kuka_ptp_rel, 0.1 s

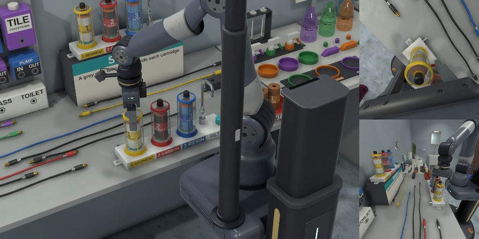R joints -37 18 104 0 58 152, 341 217 945, 0 0 -100, 91 -42 0, 74. Torso joints 461. Base. Camera -965 821 1949, 70 -41 -58, -52 -86 -2

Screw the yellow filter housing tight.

PTP_REL {A1 0.04, A2 -1.03, A3 -0.94, A4 -0.02, A5 1.99, A6 0.12}
